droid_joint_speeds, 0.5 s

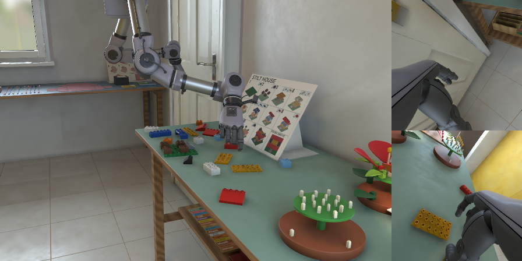R joints 1 20 73 -17 -82 104, 361 -535 71, 0 0 -100, -22 -98 0, 35, tips 15 12 113, 24 81 114, 5 43 75, -11 40 66, -27 38 59. L joints -29 11 126 -4 -89 -1, 218 358 152, -47 26 -85, -88 -3 48, 96, tips 15 12 123, 26 -105 124, 5 -106 125, -16 -106 122, -39 -101 104. Torso joints 576. Base. Camera 78 -1612 428, 13 96 -26, 99 -13 0

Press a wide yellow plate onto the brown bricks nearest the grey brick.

[0.37, -0.03, -0.81, -0.10, 0.47, 0.06, 0.64, 0.000, 0.000, 0.000, 0.000, 0.000, 0.000, 0.000, 0.000, 0.000, 0.000, 0.000, 0.000, 0.000, 0.000, 0.000, -0.01, 0.00, 0.00, 0.00, 0.00, 0.00, 0.00, 0.000, 0.000, 0.000, 0.000, 0.000, 0.000, 0.000, 0.000, 0.000, 0.000, 0.000, 0.000, 0.000, 0.000, 0.000, 0.000, 0.000, 0.000, 0.000]
